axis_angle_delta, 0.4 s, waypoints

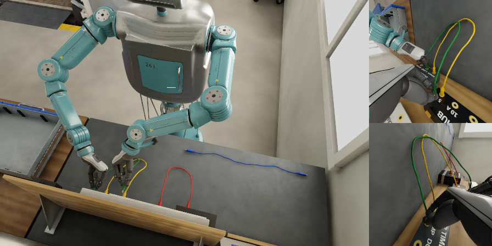R 615 -155 925, 80 -3 -60, 0 100 -6, 0, tips 15 37 124, 16 56 126, 6 44 66. L 601 -5 1036, 76 28 -58, 0 90 44, 0, tips 15 -39 125, 15 -61 127, 7 -44 64. Base. Camera 839 281 1947, -51 -12 -85, -24 97 0

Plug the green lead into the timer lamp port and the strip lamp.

right position: -1.5 -0.1 2.3; rotation: 0.21 -0.78 -0.59 0.1; gripper: 1.6; thumb: 0.0 -1.2 0.0; index: -0.1 1.3 -0.1; middle: 0.0 -0.1 0.6
left position: -0.2 -0.5 0.9; rotation: -0.98 -0.17 0.00 2.8; thumb: 0.1 -1.0 -0.4; index: 0.1 1.1 -0.3; middle: 0.0 0.0 0.0
base: 0.0 0.0 0.0
